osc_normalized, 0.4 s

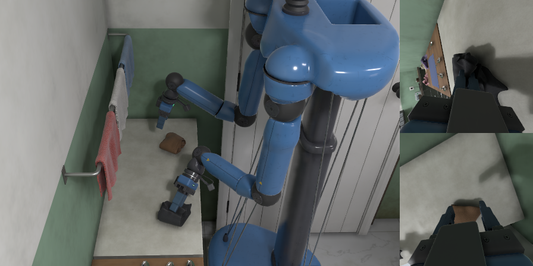R 452 -333 892, 26 -7 -96, -26 -97 0, 60. L 394 107 810, 46 64 -62, -36 -50 -79, 10. Base. Camera 364 1187 2014, -4 -79 -62, -100 4 2

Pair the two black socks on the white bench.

[0.000, 0.000, 0.000, 0.000, 0.000, 0.000, -0.28, 0.002, 0.002, 0.027, -0.029, 0.017, 0.001, 0.53, 0.000, 0.000, 0.000]
